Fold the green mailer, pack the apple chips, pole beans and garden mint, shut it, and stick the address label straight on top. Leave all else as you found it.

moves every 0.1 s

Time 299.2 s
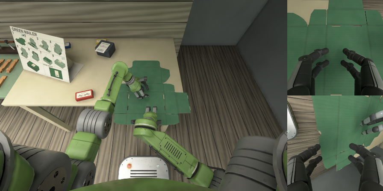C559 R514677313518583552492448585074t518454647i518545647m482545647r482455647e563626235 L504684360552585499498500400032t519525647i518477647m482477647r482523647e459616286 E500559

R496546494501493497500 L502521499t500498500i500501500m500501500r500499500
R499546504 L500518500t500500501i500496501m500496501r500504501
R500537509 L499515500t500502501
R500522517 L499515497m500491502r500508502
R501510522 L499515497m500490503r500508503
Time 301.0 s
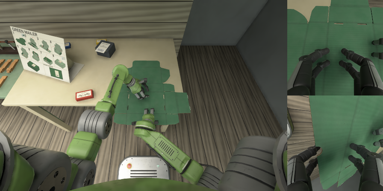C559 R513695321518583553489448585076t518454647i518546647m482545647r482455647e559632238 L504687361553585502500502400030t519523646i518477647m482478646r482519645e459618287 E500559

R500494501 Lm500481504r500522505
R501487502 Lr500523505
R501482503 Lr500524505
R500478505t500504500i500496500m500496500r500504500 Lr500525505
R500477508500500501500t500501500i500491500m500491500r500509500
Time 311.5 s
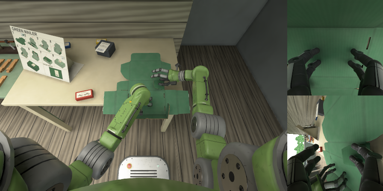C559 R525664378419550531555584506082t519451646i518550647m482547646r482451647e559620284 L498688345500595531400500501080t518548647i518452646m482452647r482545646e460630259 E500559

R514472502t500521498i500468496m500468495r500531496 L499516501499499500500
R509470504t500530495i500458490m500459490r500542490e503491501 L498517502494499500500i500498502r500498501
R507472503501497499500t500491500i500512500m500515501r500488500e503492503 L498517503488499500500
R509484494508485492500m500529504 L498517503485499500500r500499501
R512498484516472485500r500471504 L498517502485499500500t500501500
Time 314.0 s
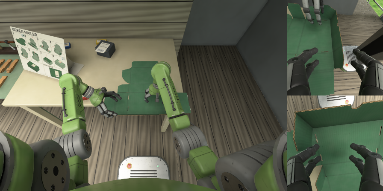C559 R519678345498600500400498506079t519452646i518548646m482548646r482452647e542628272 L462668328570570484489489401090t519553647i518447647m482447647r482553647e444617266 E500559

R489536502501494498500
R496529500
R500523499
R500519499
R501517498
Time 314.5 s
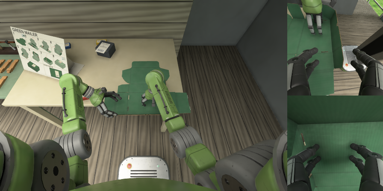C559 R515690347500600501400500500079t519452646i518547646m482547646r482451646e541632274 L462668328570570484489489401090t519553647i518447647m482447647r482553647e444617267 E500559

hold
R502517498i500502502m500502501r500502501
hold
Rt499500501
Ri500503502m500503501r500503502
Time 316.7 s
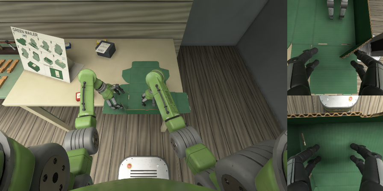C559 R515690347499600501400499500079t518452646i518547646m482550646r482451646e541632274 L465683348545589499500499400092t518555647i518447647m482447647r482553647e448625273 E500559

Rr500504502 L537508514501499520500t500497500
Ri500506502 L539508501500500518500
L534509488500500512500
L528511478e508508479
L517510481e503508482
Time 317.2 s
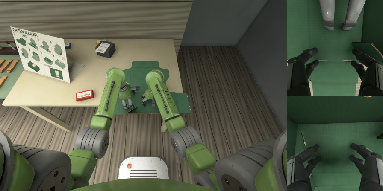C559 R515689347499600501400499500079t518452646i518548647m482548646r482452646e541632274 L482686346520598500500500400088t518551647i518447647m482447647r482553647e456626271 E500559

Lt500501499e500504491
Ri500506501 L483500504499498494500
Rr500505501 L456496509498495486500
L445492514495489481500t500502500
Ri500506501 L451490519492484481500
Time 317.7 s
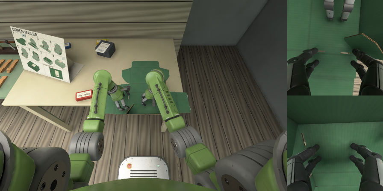C559 R515689347499600501400499500080t518452646i518548646m482548646r482452646e541632274 L470684347536593500508497400089t518552646i518447647m482447647r482553647e451626271 E500559

R500518497502501499500 L467488523489479482500
R500518496506500499500 L482487524487476484500
R500517496509500499500r500504502 L491487524485475486500
R500518495510501499500t500500501 L494487524485475486500
R500518496510500499500 L494488524485475486500
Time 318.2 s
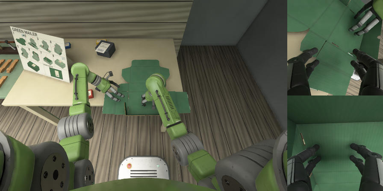C559 R515689346499599514400499499079t518452646i518547646m482548646r482451647e542635267 L461676358562578501543467416090t518553646i518447647m482447647r482553647e441618284 E500559

R500519496510500499500i500507502r500505501 L495488523485475486500
R500519496510500499500e505507485 L495488523485475486500e489493511
R500519496510500500500t500501500i500508502e508508476 L495487523486475486500e490494508
R501519497507500500500r500506500e506509482 L495488524486475486500
L495489523485475486500
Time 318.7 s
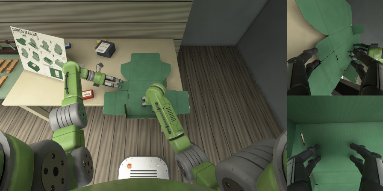C559 R515688346499595531400499499079t518451646i518547646m482548646r482451647e546638257 L459668370577562514561435454090t518553646i518447647m482447647r482553647e436613291 E500559

Ri500509501 L495492523485475486500
L496497523485475487500
Rt501501501r500506501 L497518518489481490500
Ri500510501r500507501 L498543512494488494500
L499544506497494497500
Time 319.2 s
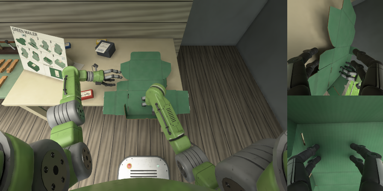C559 R515688346499595532400500499079t518452647i518547647m482548646r482451646e546638256 L457672379581551530555417493090t518553646i518447647m482447647r482553647e433614294 E500559

L499523503
hold
Ri500510501
hold
Rt500501500r500507501
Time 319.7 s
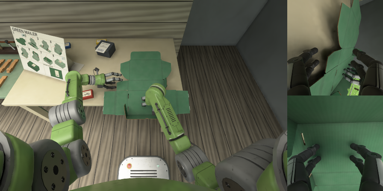C559 R515688346499595531400500499079t518452647i518547647m482548646r482451646e546638256 L457677380580550532555416494090t518553646i518447647m482447647r482553647e432616294 E500559

Ri500511501 L500504502
Le501516496
L500504502
Rt501501500
Rr500507501
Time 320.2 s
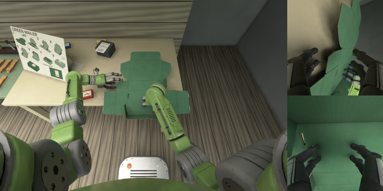C559 R515688346499595531400499499079t519452647i518548647m482548646r482452646e546638256 L457677380580550532555417494090t518553646i518447647m482447647r482553647e433617294 E500559

hold
Ri500511501 L501503502
Rt500501500 L508502501e505505495
Re500503499 L514502501e509511492
Rr500508501 L517502501
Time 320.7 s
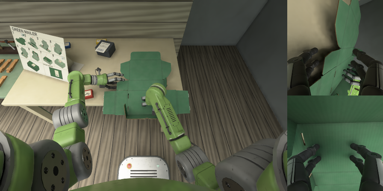C559 R515688346499595531400499499079t519452647i518548647m482548646r482452646e546638256 L461677380580551532555417494090t518553646i518447647m482447647r482553647e434619293 E500559

L517497500
Ri500512500 L513483497
L511472494
Rt499500500 L515468494
L522472495
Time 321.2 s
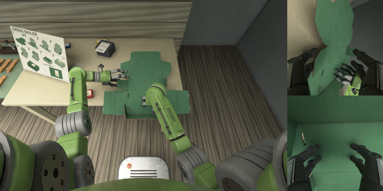C559 R515688346499595532400499499079t519453646i518548646m482548646r482452646e546638256 L469665377580551532556417494090t518553646i518447647m482444646r482553647e440618285 E500559

L530480497
L536490499m500504500
Ri500512501r500507502 L538502502
L536513505
L531523507m500504501
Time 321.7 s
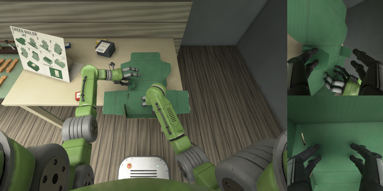C559 R515688346499595532400499499079t518452646i518548646m482548646r482452647e546638256 L487663376580551531555417494090t518553646i518447647m482447646r482553647e446619282 E500559

L523526508
L512518506
Rr500507500 L499505503
Rt500499501 L482490499m500499500
L469481498
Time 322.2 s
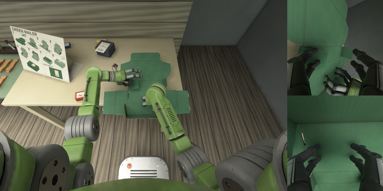C559 R515688346499595531400499499079t518453647i518548647m482548646r482452647e546638256 L487665377580551532555417494090t518553646i518447647m482450647r482553647e447620283 E500559

L462479500m500497500
R499520500498500499500 L462484506
R499520501493500499500 L468493516496499499500
R499520501487500500500 L477503527493498499500
R499520501484500500500 L489514535490497499500
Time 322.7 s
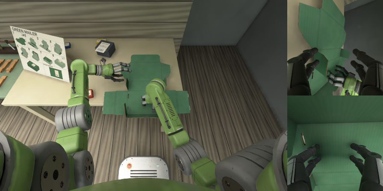C559 R515688346499598521400499499080t518452647i518548647m482548646r482452647e544636261 L472659384580551530554416500090t518553646i518447647m482448647r482553647e440614290 E500559

R499520501484501499500 L499521539489496498500
R500519500485501499500 L505525539489496499500
R500519499487501499500 L506526534491496500500
R500519498492500499500t500499499i500512500 L510526522494496500500
R499518496 L515525509
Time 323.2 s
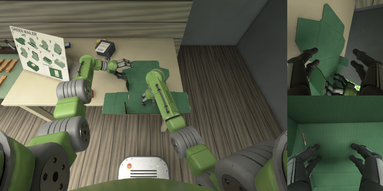C559 R515688346499600501400499499081t518452647i518549647m482548646r482452646e541631273 L475671398581553526551415517090t518553646i518447647m482448647r482553647e438607312 E500559

L520516501
L520507499
Rt500501500 L512503499
L504503500
Ri500510500r500506501
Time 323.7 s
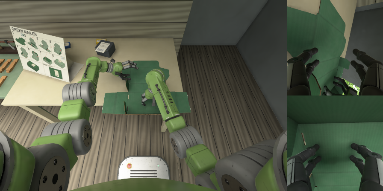C559 R515688347499600502400499499081t518452646i518549646m482548646r482452646e541631273 L482674397580554527551416517090t518553646i518447647m482448647r482553647e442609311 E500559

hold
L500502501
Ri500510501
L500501500
hold
hold
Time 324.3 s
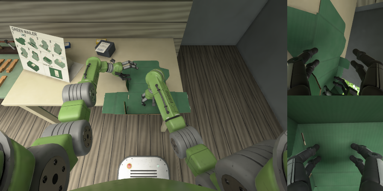C559 R515688347500600502400500499080t518452646i518549646m482548646r482452646e541631273 L482673397580554527551416517090t518553646i518447647m482448647r482553647e442609311 E500559

Le501520494
Rr500507502 Le501520494
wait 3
Ri500510501 L499502497
L498501492501501500500e500511486
Ri500509502 L499496487508503501500e502523473
L501488484516506501500
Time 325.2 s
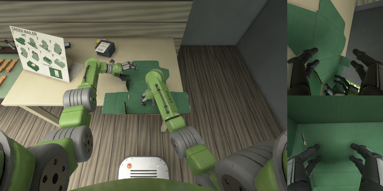C559 R515688346500600502400500499080t518452646i518548646m482548646r482452647e541631273 L481672394580553528552416512090t518553646i518447647m482448647r482553647e442614305 E500559

L502484480521508499500
L501485478523509496500
L500488477523510495500m500500499
L499490476522511495500
Ri500510500 L499492474522511496500
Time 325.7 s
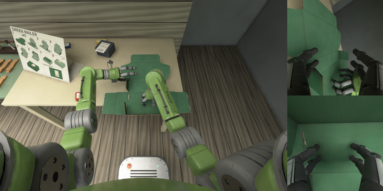C559 R515689346500600502400500498080t518452646i518548647m482548646r482452647e541631273 L482664383587537533547418469090t518553646i518447647m482445646r482553647e443624289 E500559

L499494473521511496500m500502500
L499498472521512497500m500503500
Ri500509500 L499500472521512498500m500504501
L498502472520511498500m500505501
L498504472519511498500r500501500
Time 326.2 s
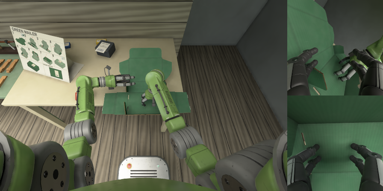C559 R515689346500600502400500498080t518452646i518549646m482548646r482452647e541631273 L481660369594521527534437430090t518553646i518447647m482444646r482553647e442630280 E500559

L497506473518512498500m500506501
L497508474517513498500
L497509476514513498500m500506501
L496510477511513499500t500501501i500499500
L496512479509514500500m500506500
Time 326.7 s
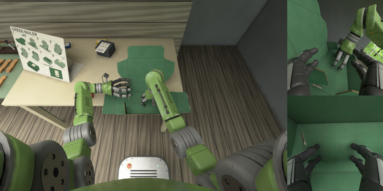C559 R515689347500600502400500498080t518452646i518549646m482548646r482452647e541631273 L480661355599513511515462409091t518553646i518447647m482446647r482553647e441632279 E500559

L496513480509513500500
Ri500508501 L498515480510510500500
L499516481511507501500m500502500
L500514487511504501500
L500511494509502500500t500497500i500502500m500501500r500498500
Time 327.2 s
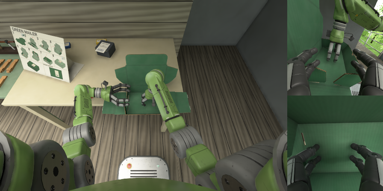C559 R515689347500600502400500498080t518452646i518548646m482548646r482452647e541631274 L478666346599514499501483401092t518554647i518446647m482450646r482553647e440633278 E500559

L500508499505501500500i500503500m500504500r500496500
L500506501t500497500m500505500
L500505502t500498500i500503500m500505500r500497500
L500505503t500498500r500497500
L500505503t500498500i500503500m500504500
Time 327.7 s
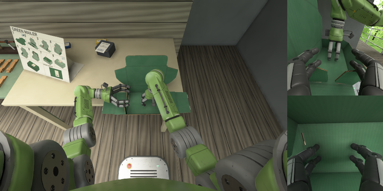C559 R515689347500600502400500498080t518452646i518548646m482548646r482452647e541631274 L478668346599514499500489401084t518550647i518450647m482454646r482549647e440634278 E500559

L500505503t500498500m500503500r500497500
L500505503t500497500i500503500m500503500r500497500
L500506503i500503500m500503500r500497500
L500506503t500497500i500503500m500503500r500497500
Ri500508501 L500506503499500499500i500503500r500496500
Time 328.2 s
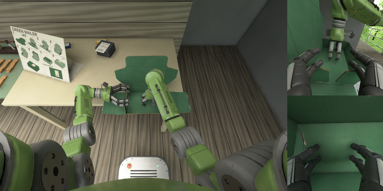C559 R515689347500600502400500498080t518452646i518548646m482548646r482452647e541631274 L478668347599514499500489401077t518546647i518454647m482460646r482546647e440633280 E500559

Ri500508502r500507501 Lt500497500i500503500m500501500r500496500
L500506502500500500500t500497500i500503500m500501500r500496500
L500506503t500497500i500503500m500502500r500496500
R500518496i500508501 L500507503500500500500t500497500i500503500m500502500r500496500
L500507502500500500500t500497499i500503499m500502500r500496500
